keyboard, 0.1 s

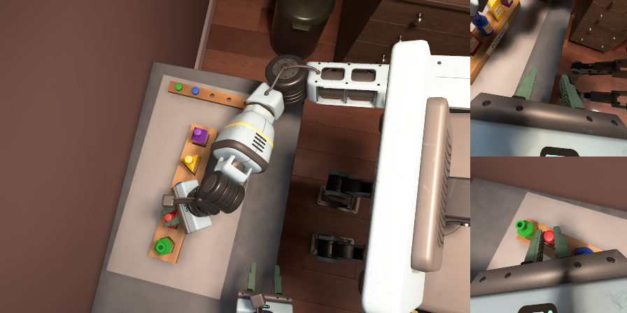R -168 936 15, -66 71 -24, -33 0 94, 19. L 62 886 -105, 8 71 70, 99 -1 -11, 42. Base. Camera 1076, -1 98 17, 100 1 0

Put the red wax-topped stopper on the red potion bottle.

R> f1 x19
